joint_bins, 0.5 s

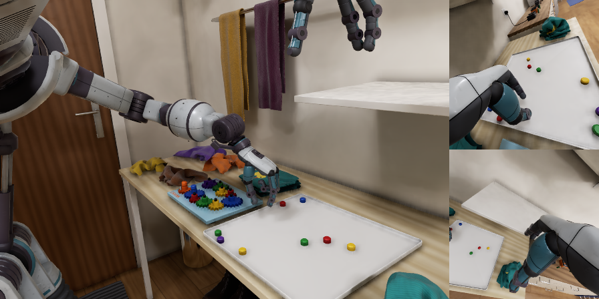R joints 127 77 -93 124 80 -80 48, 566 -352 526, 0 0 -100, 100 0 0, 119, tips 21 -14 152, 30 130 154, 6 130 155. L joints 68 43 -80 106 56 -47 19, 612 25 78, -6 -6 -100, -67 74 0, 16, tips 21 -33 153, 23 -84 155, 8 -54 93. Torso joints 549. Camera 165 -845 518, 35 90 -26, 92 -38 -8

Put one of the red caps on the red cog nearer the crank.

128 128 128 128 128 128 128 255 128 128 128 128 128 128 128 128 128 135 75 126 80 123 123 132 33 128 128 128 128 128 128 128 128 128 128
